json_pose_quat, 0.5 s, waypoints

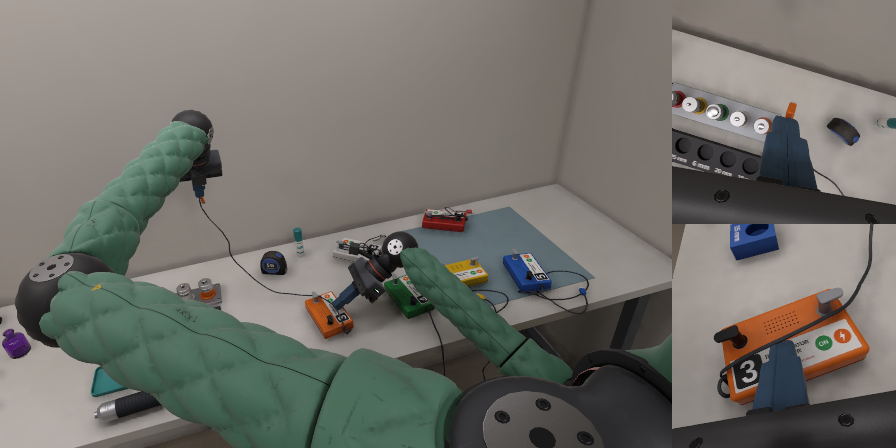R 797 231 43, 1 80 -60, 100 -1 0, 0. L 1019 507 315, 43 13 -89, 9 -99 -10, 0. Camera -66 406 845, 82 -18 -54, -26 -96 -8
{"right": {"position": [0.797, 0.231, 0.043], "rotation": [0.313, -0.634, -0.631, -0.319], "gripper": 0.000}, "left": {"position": [1.019, 0.507, 0.315], "rotation": [0.059, -0.973, -0.034, -0.222], "gripper": 0.000}}

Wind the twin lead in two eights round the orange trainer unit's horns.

{"right": {"position": [0.796, 0.232, 0.034], "rotation": [0.310, -0.638, -0.633, -0.311]}, "left": {"position": [0.946, 0.591, 0.361], "rotation": [0.064, -0.974, -0.034, -0.214]}}
